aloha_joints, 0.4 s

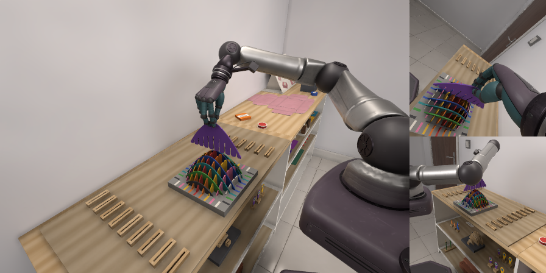R joints 46 81 105 90 -43 81 -55, 478 128 252, -6 11 -99, -24 96 12, 0, tips 15 40 124, 23 53 125, 7 53 125, -10 42 56, -22 42 51. Torso joints 664. Base. Camera 14 503 524, 71 -52 -48, -61 -79 -5
[0.800, 1.407, 1.831, 1.579, -0.753, 1.410, -0.957, 0.00, 0.015, 0.040, 0.124, 0.023, 0.053, 0.125, 0.007, 0.053, 0.125, -0.010, 0.042, 0.056, -0.022, 0.042, 0.051, 0.664, 0.000, 0.000, 0.000]

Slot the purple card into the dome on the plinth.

[0.811, 1.429, 1.798, 1.611, -0.782, 1.369, -0.967, 0.00, 0.017, 0.055, 0.118, 0.022, 0.044, 0.122, 0.005, 0.047, 0.121, -0.010, 0.042, 0.057, -0.021, 0.042, 0.051, 0.664, 0.000, 0.000, 0.000]
